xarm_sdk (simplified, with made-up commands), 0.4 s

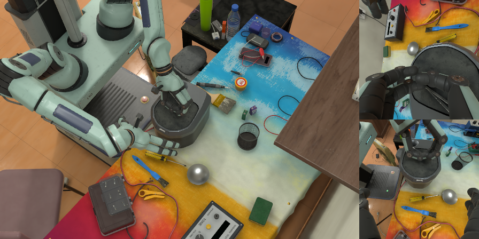R 566 -227 915, -2 57 -82, 100 4 1, 152, tips 0 -118 158, 15 117 161, -15 118 160. L 592 -77 868, 52 -28 -81, -85 -13 -50, 0, tips 0 3 153, 15 -11 158, -15 4 152. Camera 1104 -688 2341, -30 35 -89, 82 58 -4
right.set_servo_cartesian([566.0, -227.2, 914.7, 179.5, -34.8, 92.7])
right.set_gripper_position(850)
right.move_thumb(0.0, -117.9, 157.6)
right.move_index(15.2, 116.7, 161.0)
right.move_middle(-15.2, 117.7, 160.5)
left.set_servo_cartesian([591.7, -76.9, 868.4, -148.0, -17.7, -92.4])
left.set_gripper_position(0)
left.move_thumb(0.0, 3.2, 152.6)
left.move_index(15.2, -10.7, 158.4)
left.move_middle(-15.2, 3.9, 152.2)

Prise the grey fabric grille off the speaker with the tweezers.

right.set_servo_cartesian([565.8, -227.0, 914.7, 179.5, -34.8, 92.7])
right.move_thumb(0.0, -118.1, 157.5)
right.move_index(15.2, 117.5, 160.4)
right.move_middle(-15.2, 117.2, 160.2)
left.set_servo_cartesian([585.7, -67.5, 888.1, -156.1, -17.3, -78.4])
left.set_gripper_position(221)
left.move_thumb(0.0, 32.1, 159.0)
left.move_index(15.2, -28.3, 160.5)
left.move_middle(-15.2, -31.2, 160.2)
